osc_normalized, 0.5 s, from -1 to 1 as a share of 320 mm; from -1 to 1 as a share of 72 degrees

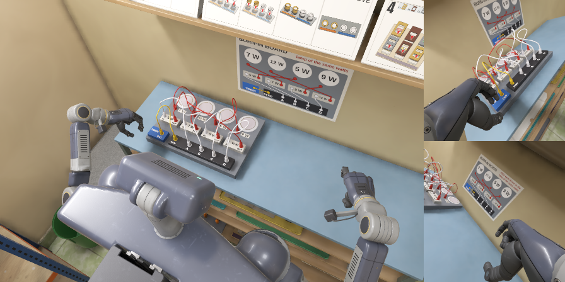R 422 -337 243, 31 15 -94, 85 40 34, 41, tips 15 8 117, 15 85 118, 7 44 74, -10 40 66, -21 39 59. L 360 455 150, 4 -24 -97, -92 38 -13, 26, tips 15 -27 125, 24 -68 125, 6 -67 126, -10 -40 66, -21 -39 60. Base. Camera -108 -265 1202, 44 33 -83, 48 -87 -9

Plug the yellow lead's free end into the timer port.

[0.000, 0.000, 0.000, 0.000, 0.000, 0.000, 0.15, 0.000, 0.000, 0.000, 0.000, 0.000, 0.000, 0.000, 0.000, 0.000, 0.000, 0.000, 0.000, 0.000, 0.000, 0.000, -0.031, 0.035, 0.064, 0.000, 0.000, 0.000, 0.46, 0.000, 0.000, 0.000, 0.000, 0.000, 0.000, 0.000, 0.000, 0.000, 0.000, 0.000, 0.000, 0.000, 0.000, 0.000, 0.000, 0.000, 0.000]
